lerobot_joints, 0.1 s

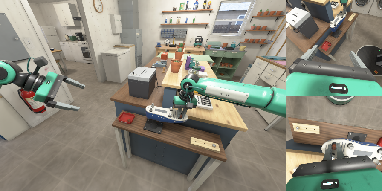R joints 99 37 -97 99 -83 88 -123, 593 -159 195, -1 0 -100, -8 100 0, 15. L joints 36 85 -8 124 118 -68 137, 470 324 373, 41 -64 -65, -91 -26 -32, 110. Torso joints 588. Base. Camera 143 11 618, 83 9 -55, 11 -99 0
{"right_j1.pos": 99.2, "right_j2.pos": 37.2, "right_j3.pos": -96.9, "right_j4.pos": 99.3, "right_j5.pos": -82.7, "right_j6.pos": 87.6, "right_j7.pos": -123.1, "right_grip.pos": 14, "left_j1.pos": 35.7, "left_j2.pos": 85.2, "left_j3.pos": -8.2, "left_j4.pos": 123.8, "left_j5.pos": 118.1, "left_j6.pos": -67.7, "left_j7.pos": 137.0, "left_grip.pos": 100, "t1.pos": 587.5, "forward.pos": 0.0, "left.pos": 0.0, "turn_left.pos": 0.0}

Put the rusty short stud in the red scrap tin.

{"right_j1.pos": 100.0, "right_j2.pos": 36.9, "right_j3.pos": -96.4, "right_j4.pos": 99.2, "right_j5.pos": -82.0, "right_j6.pos": 88.5, "right_j7.pos": -122.8, "right_grip.pos": 0, "left_j1.pos": 35.6, "left_j2.pos": 85.4, "left_j3.pos": -8.1, "left_j4.pos": 123.8, "left_j5.pos": 118.2, "left_j6.pos": -67.5, "left_j7.pos": 136.9, "left_grip.pos": 100, "t1.pos": 587.6, "forward.pos": 0.1, "left.pos": 0.2, "turn_left.pos": 0.0}
